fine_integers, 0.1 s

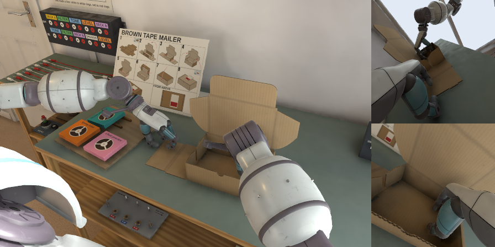R 690 -260 23, 1 0 -100, 99 10 1, 23, tips 19 27 152, 22 88 154, 9 54 91. L 683 48 6, 3 -23 -97, -9 97 -23, 19, tips 24 -30 134, 26 -84 135, 8 -54 93. Base. Camera 55 -500 710, 66 47 -59, 54 -84 -6
69012,-25964,2275,21003,23334,94,2326,1868,2730,15234,2227,8772,15397,877,5419,9120,68288,4775,607,-1504,30966,-3607,1870,2398,-2999,13423,2568,-8391,13470,845,-5427,9307,0,0,0

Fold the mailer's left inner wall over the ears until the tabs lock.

68972,-25898,1058,21026,23390,79,2570,2162,2602,15301,2194,9023,15454,874,5419,9132,68313,4156,57,-1471,30984,-3759,1589,2430,-3280,13305,2561,-8396,13489,842,-5427,9385,1,-22,-6
